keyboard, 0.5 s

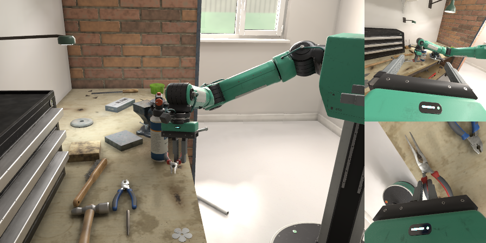R 1 468 877, 2 97 -23, -95 9 29, 14. L 389 183 667, -78 7 62, 62 3 78, 110. Camera 557, 1 36 93, 100 -2 0

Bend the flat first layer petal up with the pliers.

R> d37 r29 w33 k12 e15 l6 x14
